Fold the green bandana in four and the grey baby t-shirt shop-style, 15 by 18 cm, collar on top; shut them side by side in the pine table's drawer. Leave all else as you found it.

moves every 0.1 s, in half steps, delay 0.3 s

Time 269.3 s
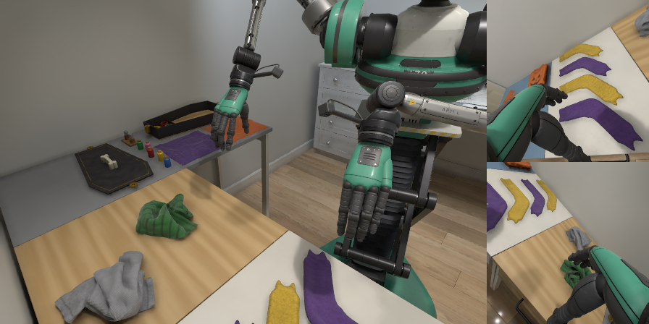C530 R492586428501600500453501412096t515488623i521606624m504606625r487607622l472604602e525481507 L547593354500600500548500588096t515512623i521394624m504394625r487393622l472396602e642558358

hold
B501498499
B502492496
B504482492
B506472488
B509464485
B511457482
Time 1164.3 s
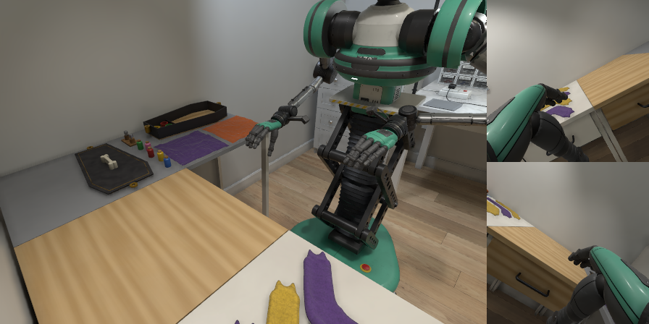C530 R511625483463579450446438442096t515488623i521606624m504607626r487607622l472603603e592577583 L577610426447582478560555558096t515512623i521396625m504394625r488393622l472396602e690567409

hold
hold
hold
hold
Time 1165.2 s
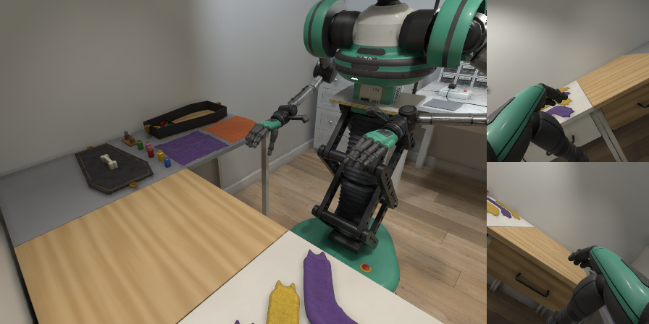C530 R511624483463578450446438442096t515488623i521606624m504607626r487607622l472603603e592577584 L577610426447582478560555558096t515512623i521396625m504394625r488393622l472396602e690567409

hold
hold
hold
hold
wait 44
done
